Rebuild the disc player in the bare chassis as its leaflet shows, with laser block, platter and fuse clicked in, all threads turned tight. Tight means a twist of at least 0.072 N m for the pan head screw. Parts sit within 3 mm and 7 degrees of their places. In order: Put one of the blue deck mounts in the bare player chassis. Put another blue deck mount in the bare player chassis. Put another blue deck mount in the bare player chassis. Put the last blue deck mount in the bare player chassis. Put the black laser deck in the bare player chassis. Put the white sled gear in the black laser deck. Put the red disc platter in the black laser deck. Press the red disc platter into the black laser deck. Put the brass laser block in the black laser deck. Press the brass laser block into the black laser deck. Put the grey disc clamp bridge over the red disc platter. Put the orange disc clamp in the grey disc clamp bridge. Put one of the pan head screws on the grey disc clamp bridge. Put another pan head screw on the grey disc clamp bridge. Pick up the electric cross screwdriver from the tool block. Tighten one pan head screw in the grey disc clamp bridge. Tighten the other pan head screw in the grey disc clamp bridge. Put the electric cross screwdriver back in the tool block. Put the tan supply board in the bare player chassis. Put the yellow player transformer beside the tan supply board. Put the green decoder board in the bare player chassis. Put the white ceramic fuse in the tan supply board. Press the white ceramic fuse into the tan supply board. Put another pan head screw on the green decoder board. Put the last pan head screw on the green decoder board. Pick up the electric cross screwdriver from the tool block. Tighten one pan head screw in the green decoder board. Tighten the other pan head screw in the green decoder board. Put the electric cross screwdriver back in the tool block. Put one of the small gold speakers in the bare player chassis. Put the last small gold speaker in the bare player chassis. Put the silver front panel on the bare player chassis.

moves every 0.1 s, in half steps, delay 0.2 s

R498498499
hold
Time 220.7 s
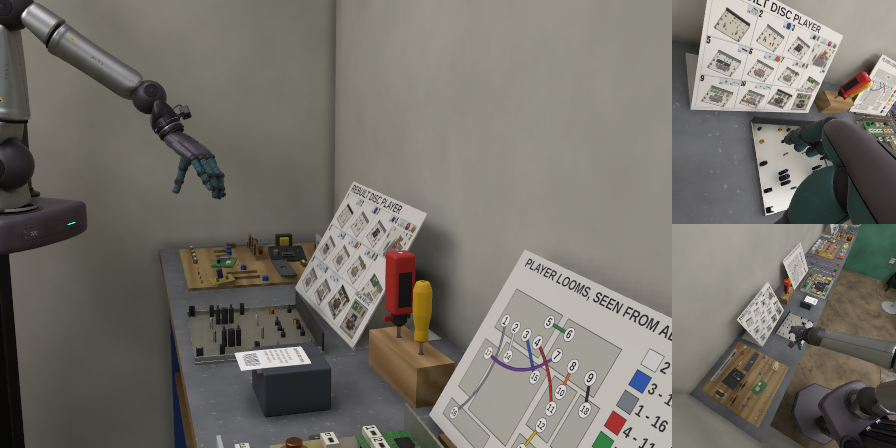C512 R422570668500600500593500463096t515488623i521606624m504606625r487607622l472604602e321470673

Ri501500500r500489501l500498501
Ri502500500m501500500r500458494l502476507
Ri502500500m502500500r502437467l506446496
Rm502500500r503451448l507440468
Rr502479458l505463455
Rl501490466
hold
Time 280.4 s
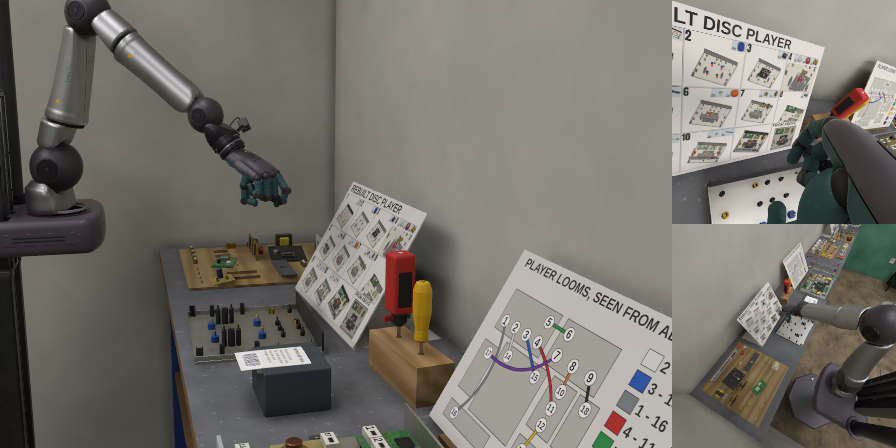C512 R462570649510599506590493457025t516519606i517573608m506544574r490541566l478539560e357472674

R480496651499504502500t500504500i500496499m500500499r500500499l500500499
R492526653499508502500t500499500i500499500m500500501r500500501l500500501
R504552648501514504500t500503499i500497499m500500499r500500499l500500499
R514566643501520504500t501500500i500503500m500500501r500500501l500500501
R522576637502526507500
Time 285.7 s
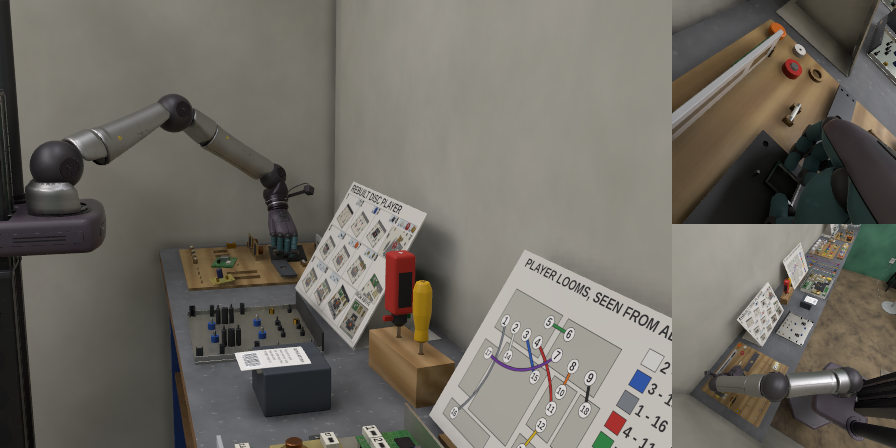C512 R467633760497599512535512407014t517526606i517565607m506544574r490540566l479539559e394531735

Rm500500497r500500497l501500497
Rt501511496i502489495m500500497r500500497l501500497
Rm500500497r500500497
Rm500500497r500500497l500500498
Rm500500497r500500497l500500498
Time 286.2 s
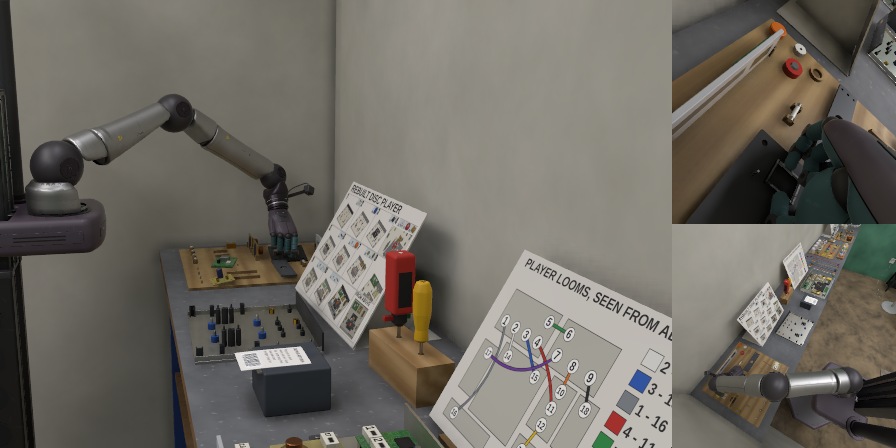C512 R467633760497599512535512407013t517527606i518565607m506544569r490540561l479539555e394531735

hold
Rm500500497r500501498l500501498
R499496497
R499480497
R497458495498498499500m500501498r499501499l500501499
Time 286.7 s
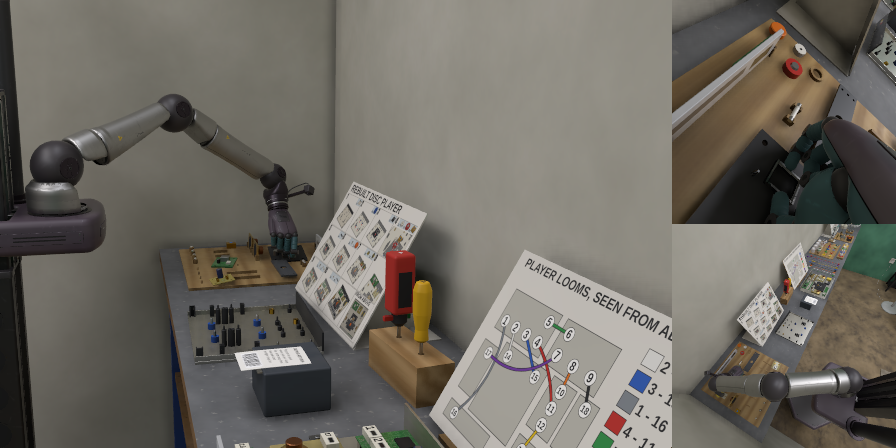C512 R467633760497599512535512407013t517527607i518565607m506544565r490541558l479540552e394531735

R493426483499492497500
R487404467499484497500e472406470
R477392438501470498500t502511495r500501499l500501500
R469396413500458500500
R462416387498446499500
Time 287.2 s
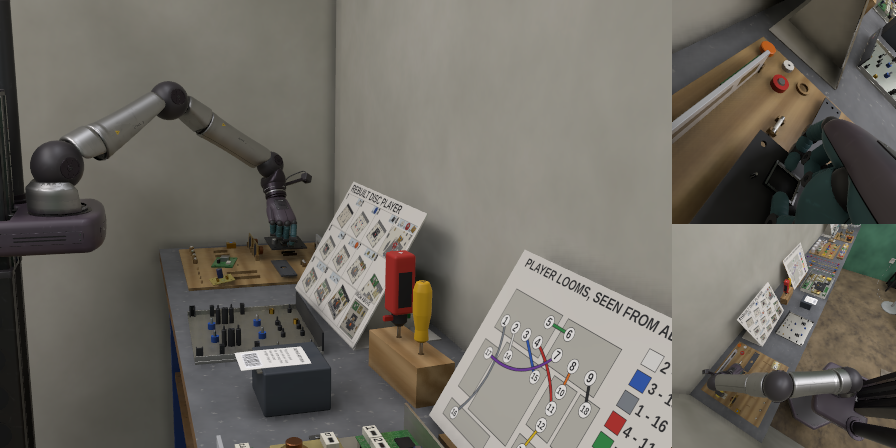C512 R465619756498599511542511410013t517527607i518565607m506545563r490542557l478541551e390518732

R460438372499442497500
R461464362499438497500
R466482355499438497500
R471496351499440497500
R474506349499442497500
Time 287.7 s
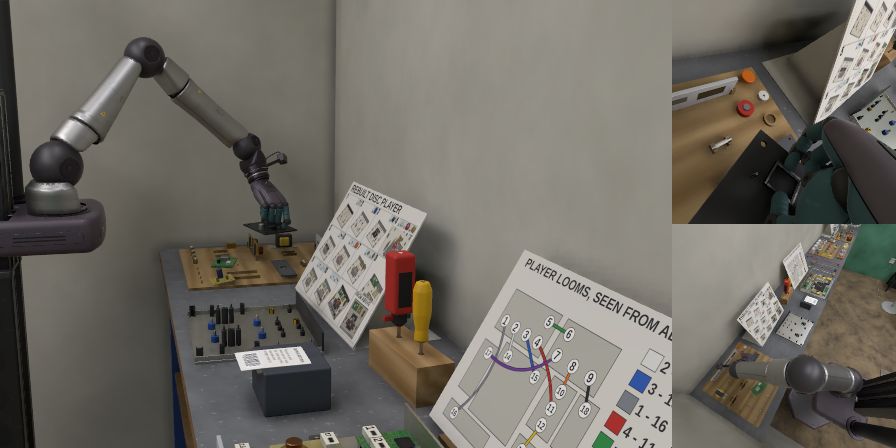C512 R458607731495599509574510433013t517527607i518565607m506545563r490542556l478542551e380493716

R479512347501444498500
R483516346501446498500
R488516343501450498500
R493514343501452498500
R496512339501454498500
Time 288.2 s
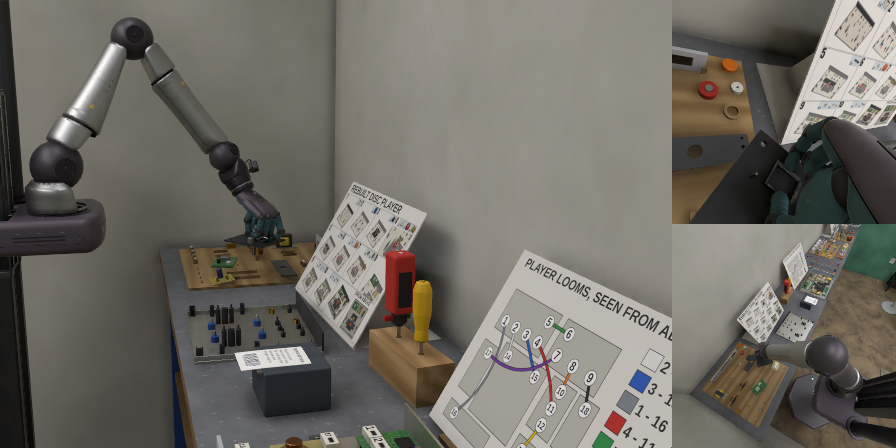C512 R454610697493600506595508470013t517527607i518565607m506545563r490542556l478542551e379485702

R498510338503456499500e544492365
R501506335503460499500e540498366
R501504335503462499500
R501504335501464498500
R502504333501464498500
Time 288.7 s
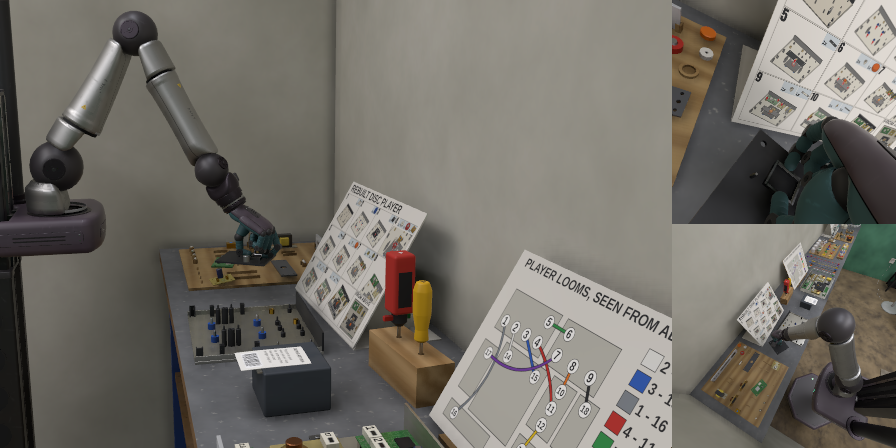C512 R455612668493600505600507497013t517527607i518565607m506545563r490542556l478542551e387483678

R504504334501466498500
R506504332502466501500
R506510334502468501500
R505518338500468500500
R504534359500474500500
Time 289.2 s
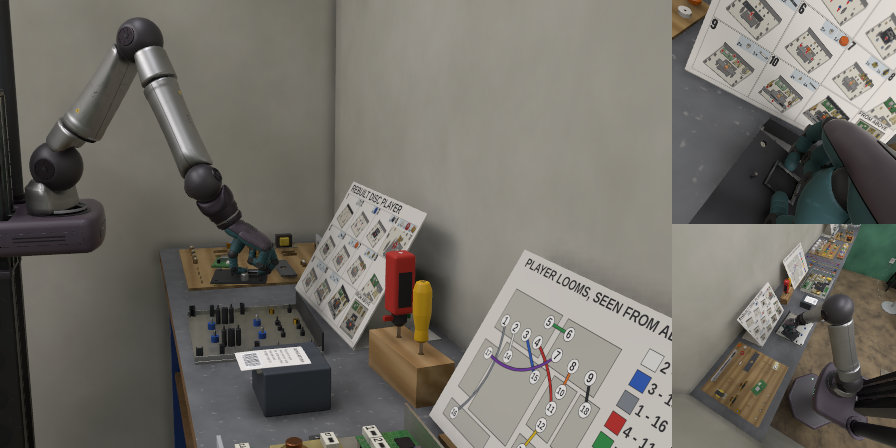C512 R456613635492600504598507521013t517527607i518565607m506545563r490542556l478542551e396490660

R504548388501480498500
R501556429
R499554462
R498538487
hold
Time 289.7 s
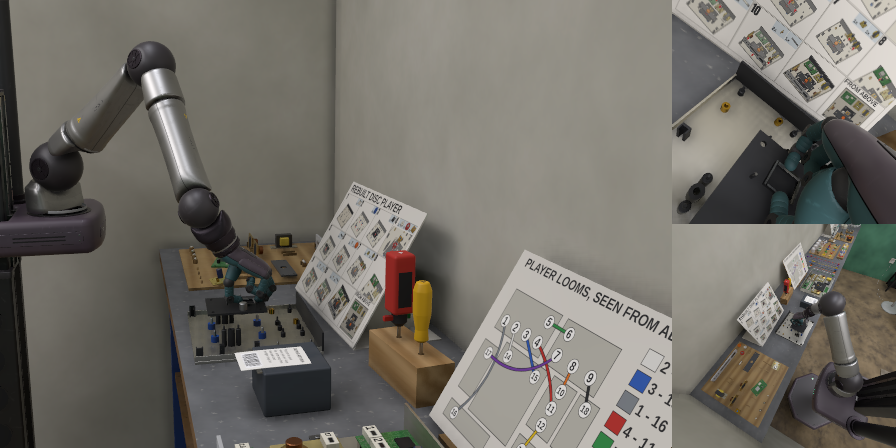C512 R457622613492600503594506534013t517527607i518565607m506545563r490542556l478542551e404502646

hold
hold
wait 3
R499498504
hold
R499498504500498500500
